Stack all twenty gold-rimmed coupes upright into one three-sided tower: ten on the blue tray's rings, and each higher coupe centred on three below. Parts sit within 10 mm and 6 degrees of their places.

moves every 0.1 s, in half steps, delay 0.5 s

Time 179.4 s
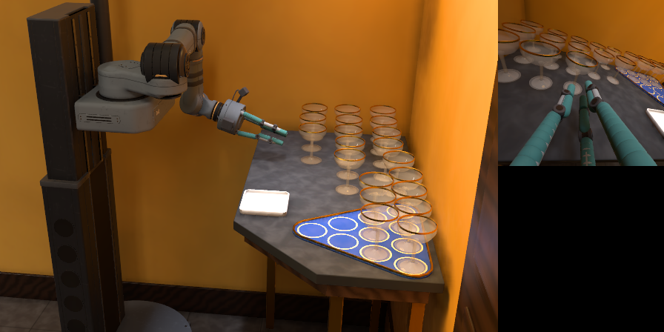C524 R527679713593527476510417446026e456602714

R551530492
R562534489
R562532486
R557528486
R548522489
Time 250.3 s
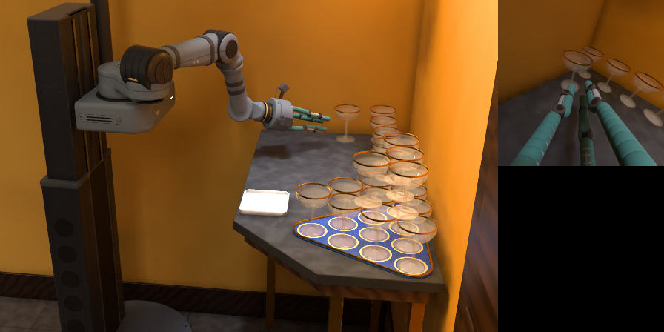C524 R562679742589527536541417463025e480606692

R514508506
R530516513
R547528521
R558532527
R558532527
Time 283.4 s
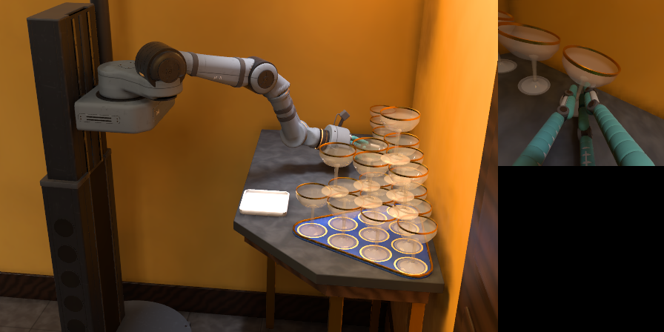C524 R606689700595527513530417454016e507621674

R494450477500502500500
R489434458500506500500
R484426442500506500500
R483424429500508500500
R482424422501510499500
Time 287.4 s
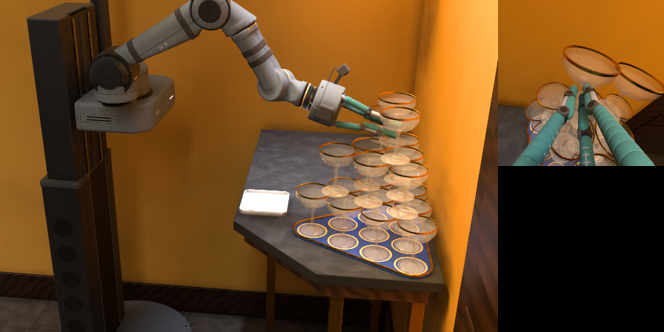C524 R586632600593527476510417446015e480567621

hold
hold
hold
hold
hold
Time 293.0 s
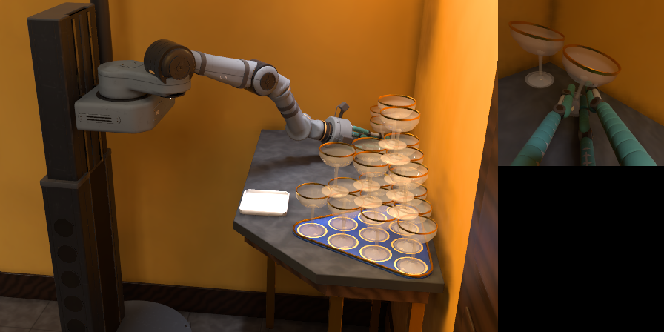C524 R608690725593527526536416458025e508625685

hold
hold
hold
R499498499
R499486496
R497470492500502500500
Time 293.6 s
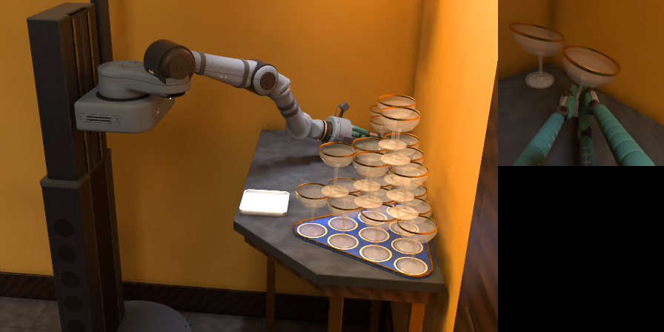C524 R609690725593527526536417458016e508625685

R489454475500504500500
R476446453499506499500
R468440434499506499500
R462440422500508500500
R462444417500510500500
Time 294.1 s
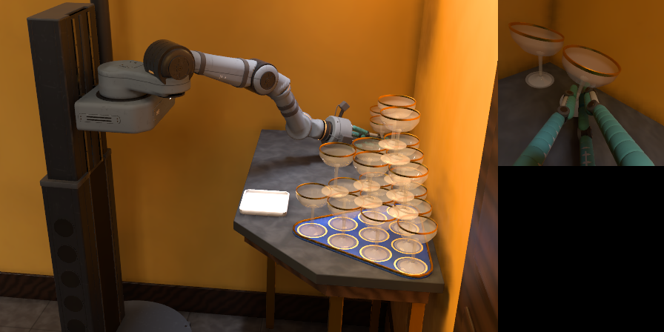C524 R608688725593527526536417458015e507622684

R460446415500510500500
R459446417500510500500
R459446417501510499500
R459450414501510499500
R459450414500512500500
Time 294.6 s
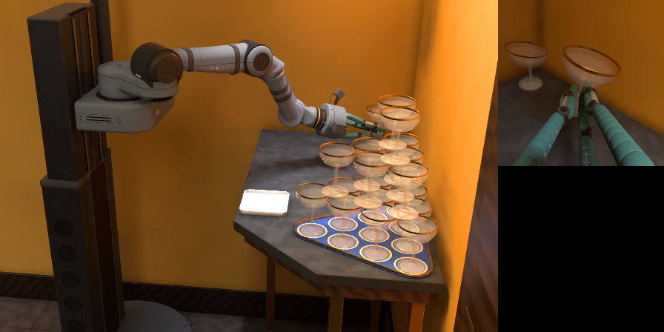C524 R600673709594528520534417456015e500604674

R459450414499512499500e472436463
R459450414499510499500
R462452411500510500500
R460450409500510500500
R459452411500512500500
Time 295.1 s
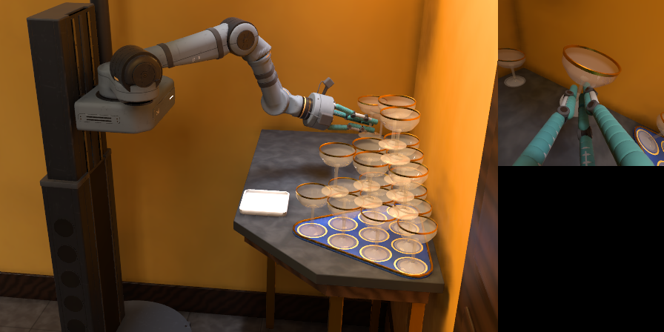C524 R589660686595528511530417453015e490588662

R459452411500512500500
R460452412500510500500
R462452411501510499500
R462454408500510497500
R463456407499512499500
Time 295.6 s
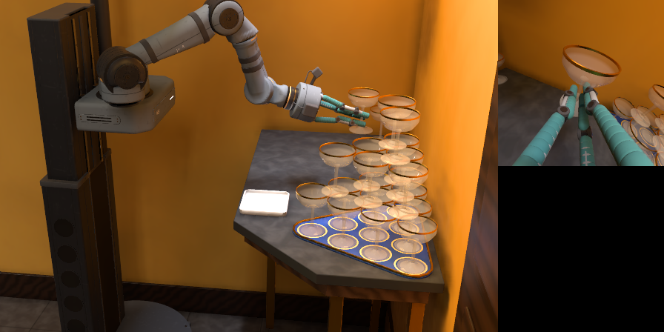C524 R578646663596528502525417451015e480572650

R466458407500512500500
R469460407500510500500
R475466401500510500500
R482472397500512500500
R492480398500512500500
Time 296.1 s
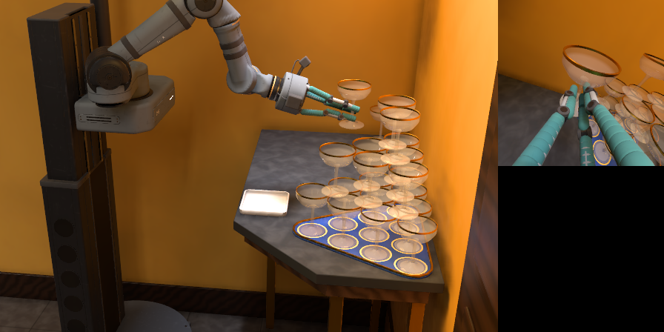C524 R567634638596527493520417448015e469560637

R501488400500512500500
R509494412499510499500
R511498429499508499500
R510500451501506499500
R509500469500504500500
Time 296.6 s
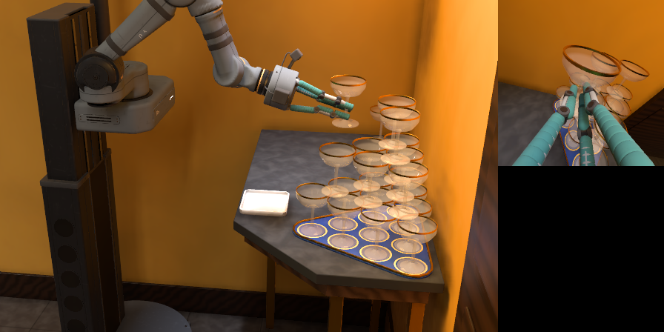C524 R560625612595528483515417446015e460553624

R506500483
hold
hold
hold
R507504501
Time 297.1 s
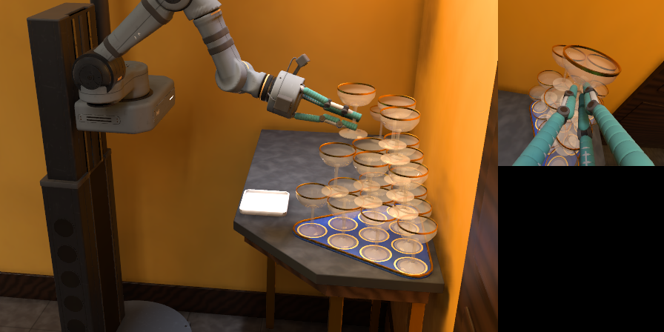C524 R562624593593527477511417445015e461555616

R516512499
R517524497
R510532499
R506528500
R501524501
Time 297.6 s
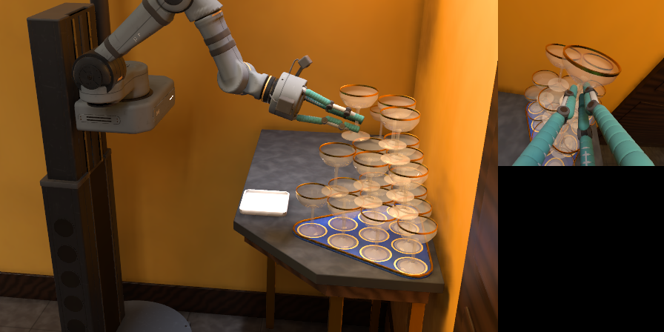C524 R563624591593527476511417446015e462556616

R500518500
R500512500
hold
hold
hold
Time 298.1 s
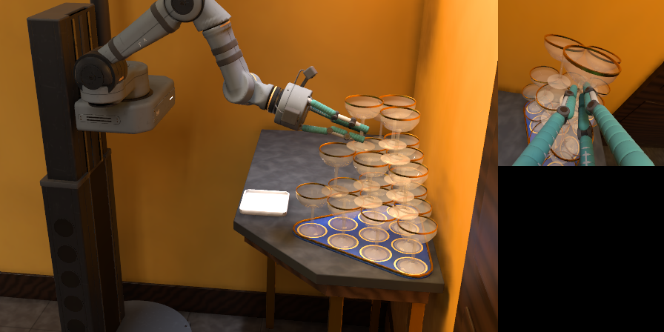C524 R566631591593527476511417446015e467561615

R500504500500500500510
hold
hold
hold
hold
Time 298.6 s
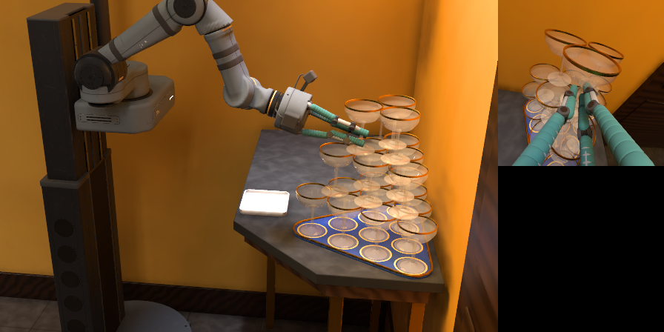C524 R566633591593527476511417446015e468562615

hold
R484496504
R465492510
R442486516
R432484525
R442488544500496500500
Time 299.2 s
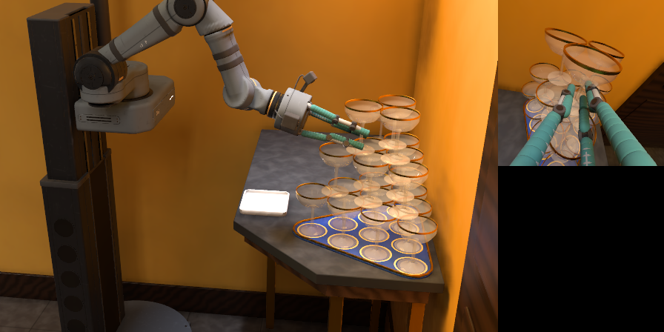C524 R566633591593527476510417446025e468562615

R462494564500494500500
R487502586500490500500e508488540
R506512602501488501500e520498548
R518522609501488501500e527510555
R520528607500488500500
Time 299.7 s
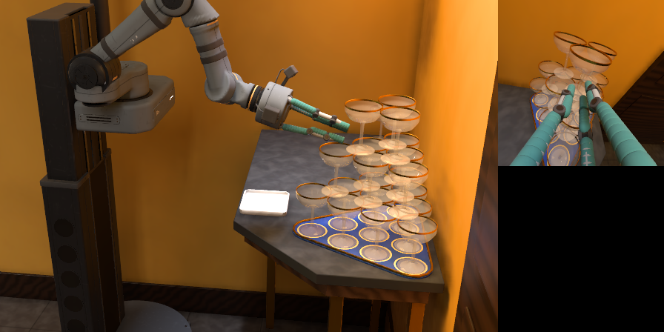C524 R552630597593527477511417446025e459557619

R523532605500486500500
R527534600500486500500
R530538600500486500500
R530538600500486500500
R530538600500486500500
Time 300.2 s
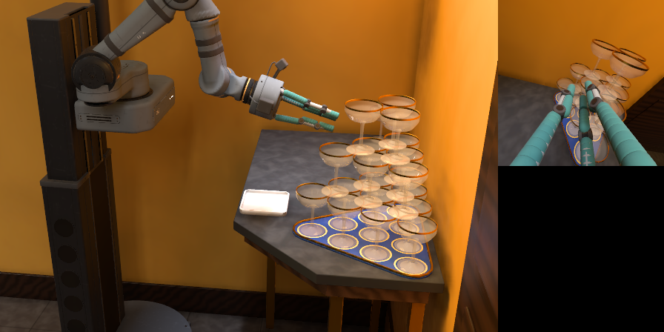C524 R553634623595528486517417447025e463558632

R531538599500488500500
R531538599500488500500
R531538599500486500500
R531536596500486500500
R531536596500486500500
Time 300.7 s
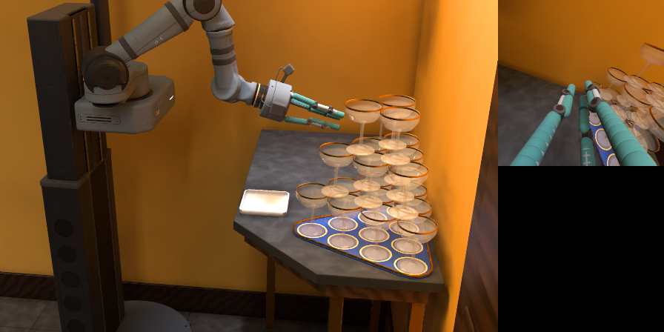C524 R561644651596527498523417449025e473567646

R532538598500486500500
R532538598500486500500
R532538598501488501500
R532538598500488500500
R532538598499486501500
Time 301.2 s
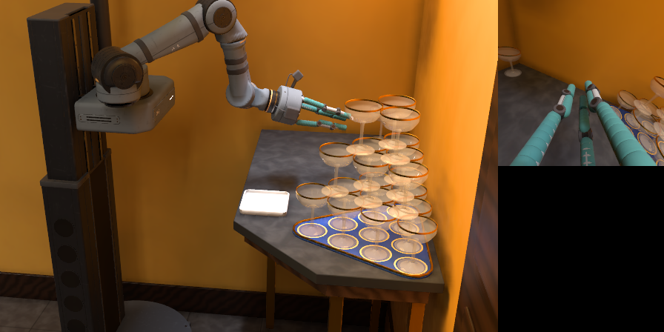C524 R569654677596527510529417453025e481579660

R532538595499486501500
R532536595500486500500
R531538596501486501500
R532536595501486501500
R531534591500488500500
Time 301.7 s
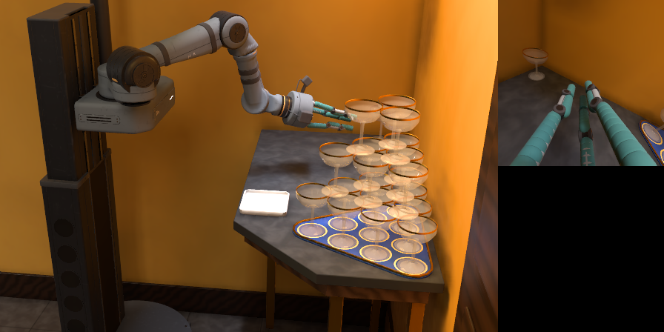C524 R578664704594527521534417457025e488592673

R528530579500488500500
R523526565500490500500
R517518545500494500500
R511512531500496500500
R507506513
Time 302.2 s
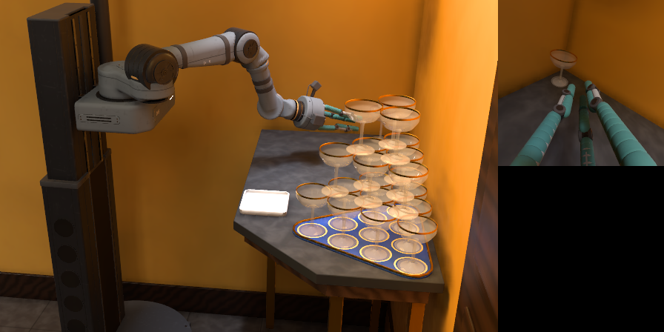C524 R587674730591527532539417461025e496605685

R503500503500498500500
hold
hold
R514508506
R530516513
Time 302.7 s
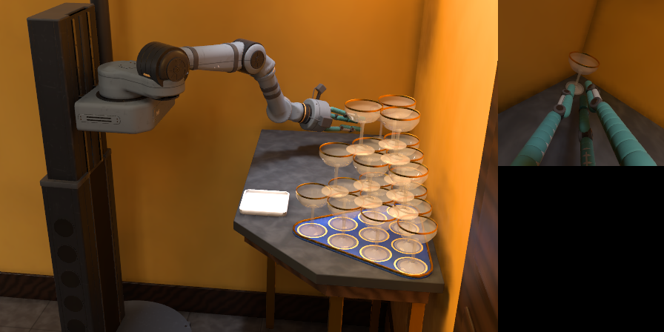C524 R591679742589527537541417463025e499612691

R548526520
R558532524
R559532525
R554528525
R545520520
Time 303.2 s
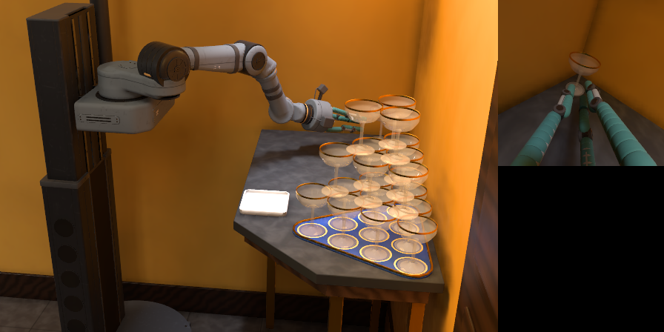C524 R594681743589527538541417463025e501615691

R535514516
R527508510
R518504507
hold
hold
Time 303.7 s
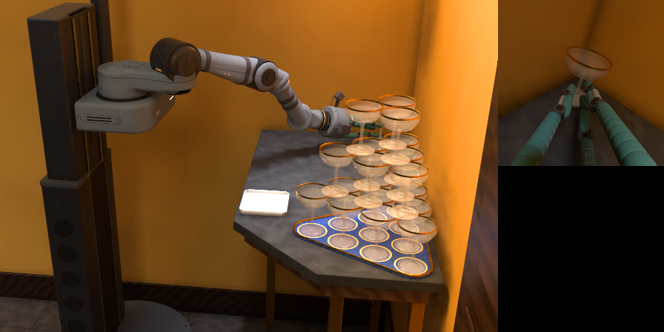C524 R609688750589527538541417463025e509628696

hold
hold
R501500501500500500485
hold
R500500500
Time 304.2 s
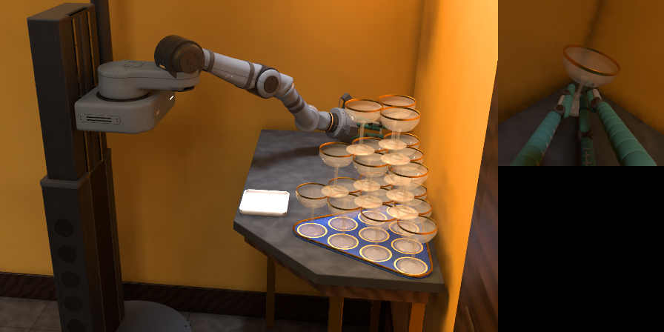C524 R613689751589527538541417463025e510632698

hold
hold
hold
R500498500
R500486497
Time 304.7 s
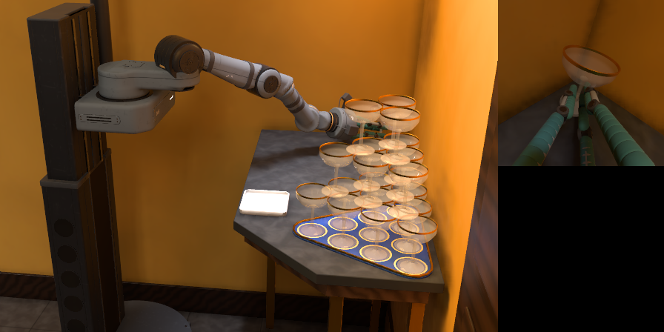C524 R613689751589527538541416463016e510632698

R499468490
R493448470500504500500
R486436449500508500500e496418473
R483430429500510500500
R482428419500512500500
R480432412500512500500
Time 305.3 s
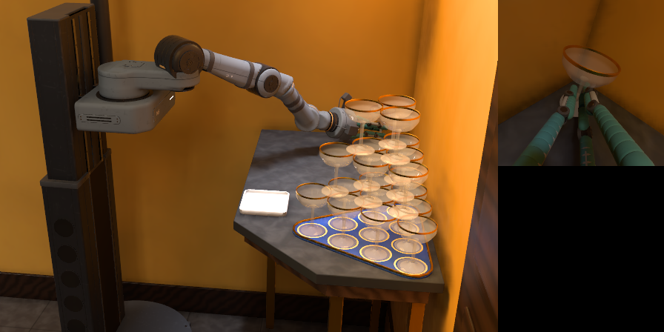C524 R613688751589527537541417463015e510628697

R479430411500514500500
R479432411500514500500
R477434412500514500500
R479434411501514499500
R479434408501514499500
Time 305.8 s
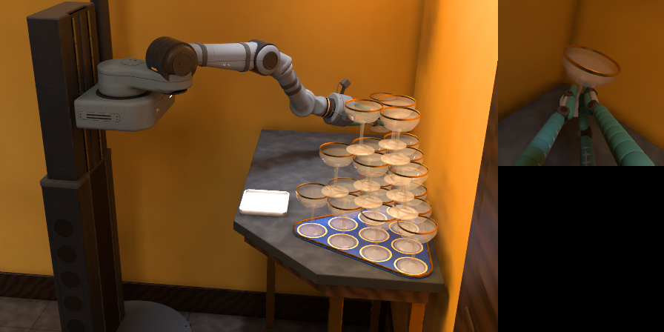C524 R608671735591528530538417460015e507606687

R479436408500514500500
R479436408500514500500
R479436408500514500500
R479436408500512500500
R479438408500514500500
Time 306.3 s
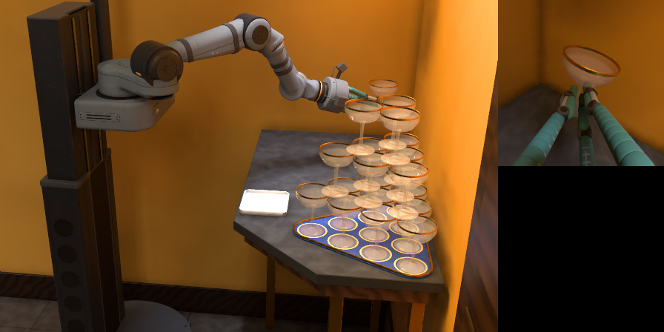C524 R602653711594528519533417455015e499587674

R479438408499514499500
R479438408499514499500
R479438408500514500500
R480438407500514500500
R479438405500514500500
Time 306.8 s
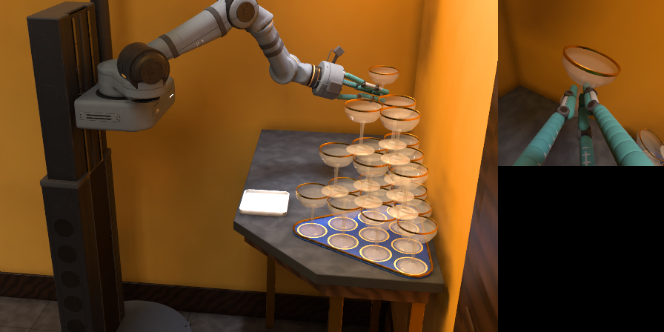C524 R595634683596528506527417451015e490570661

R479438405500514500500
R477440407500514500500
R479442405500514500500
R480444404501514499500
R479450402500514500500
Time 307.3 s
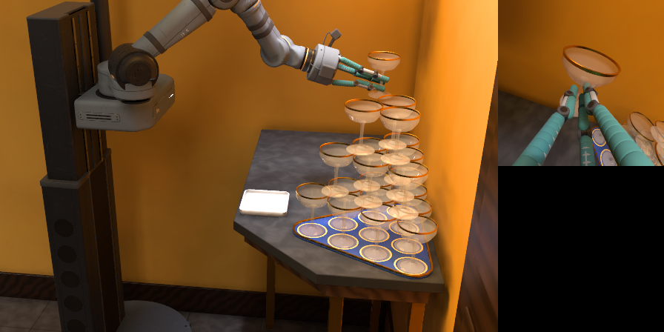C524 R590619661596528495522417449015e479556648

R479456400499514499500
R479464397499514499500
R479472394500514500500
R480480393500514500500
R482486394501516499500
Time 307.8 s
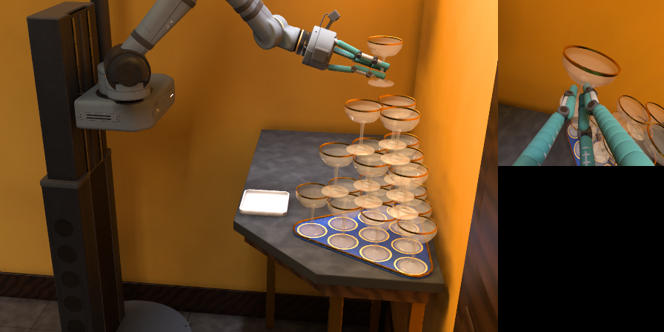C524 R584604635595528484515417446015e468546636

R483494407501514499500
R486498424499510499500
R490500445499508499500
R493500462500506500500
R496500482
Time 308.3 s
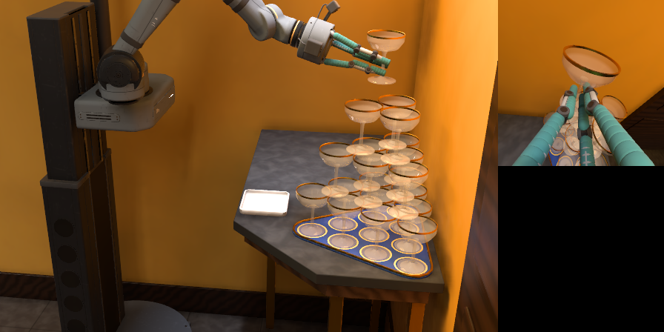C524 R578596604591528470507417445015e461543626

hold
R500500500
hold
hold
R507506499
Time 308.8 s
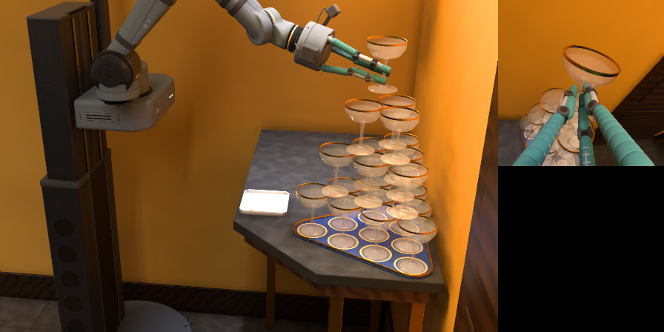C524 R575596590589528464503417444015e460544622

R513512496
R516522496
R511530497
R504530499
R500524500
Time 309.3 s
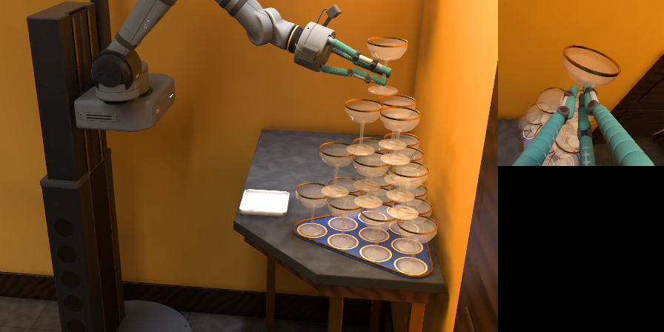C524 R576596590589528464503417444015e461544622

R499516501
R499512501
hold
hold
R500504500500500500510
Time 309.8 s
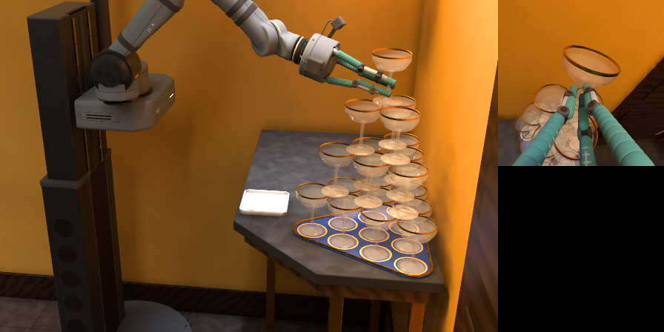C524 R578603589589527464503417444015e465548621

hold
hold
hold
R497498500
R486496506
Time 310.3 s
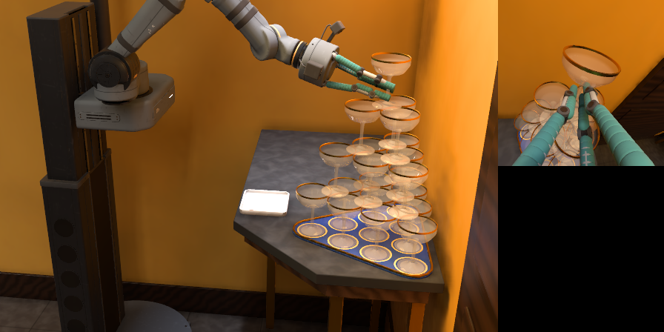C524 R578604589589527464503417445016e466549621

R472492511
R452486523
R435480534501500501540
R426476548501500501540
R425474561500500500540
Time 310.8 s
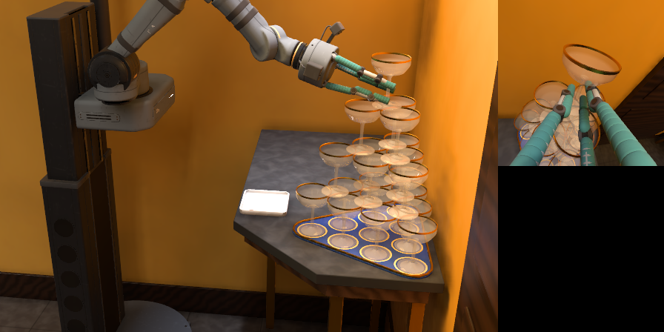C524 R577605590589527464503417445025e465548621

R431474569499500501540
R439476572
R453480566
R465484555
R476488541
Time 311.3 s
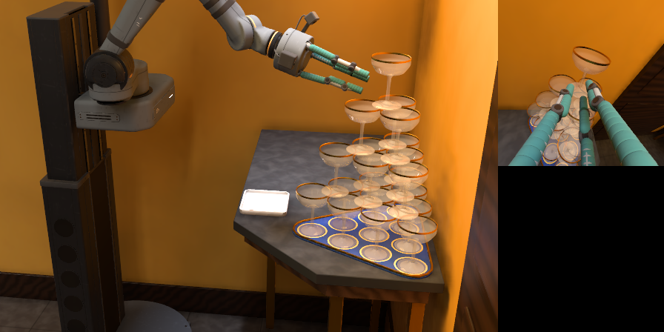C524 R560599600589527464503417445037e450540626

R483494528
R493498516
hold
hold
R500500500
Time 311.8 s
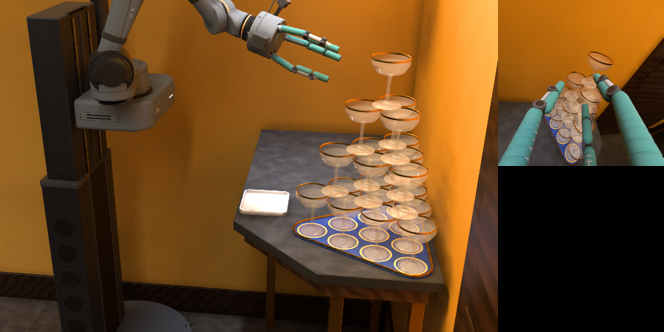C524 R548594616589528464504417445070e439535632

hold
hold
hold
hold
hold
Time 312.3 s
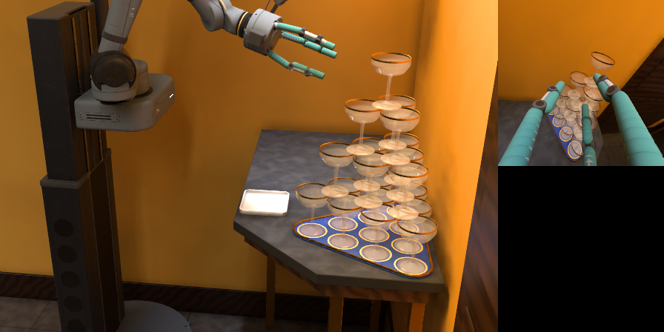C524 R547594618589528464504417445070e438535632

hold
hold
hold
hold
hold
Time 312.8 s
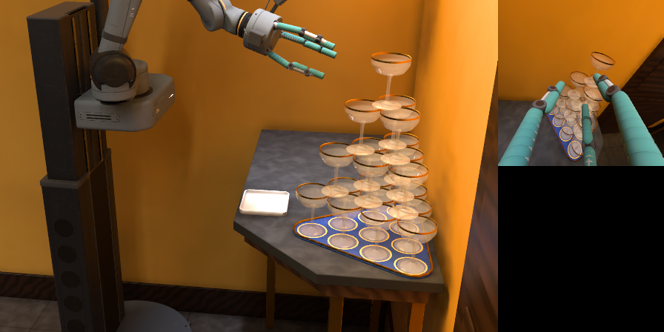C524 R547594618589528464504417445070e438535632

done
